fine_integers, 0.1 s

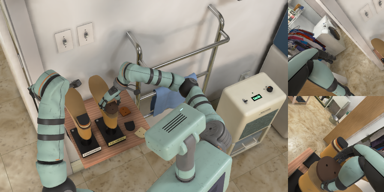R 547 -107 259, 0 2 -100, 34 94 2, 54, tips 13 5 104, 17 71 106, 3 72 105. L 487 213 652, 0 0 -100, -100 0 0, 81, tips 13 10 103, 18 -89 104, 3 -90 105. Base. Camera -166 504 1559, 40 -46 -79, -73 -69 4
54719,-10660,25932,5359,30939,272,5424,1250,471,10442,1743,7110,10554,339,7199,10538,48748,21309,65184,-22233,22189,-49,8060,1271,1031,10332,1782,-8902,10426,341,-8951,10525,0,0,0

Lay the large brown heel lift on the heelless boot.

54700,-10648,25473,5326,30969,297,3969,1370,2082,10339,1703,6008,10497,348,6788,10436,48756,21303,65179,-22232,22189,-47,8060,1271,1031,10332,1782,-8902,10426,342,-8951,10525,1,-2,0
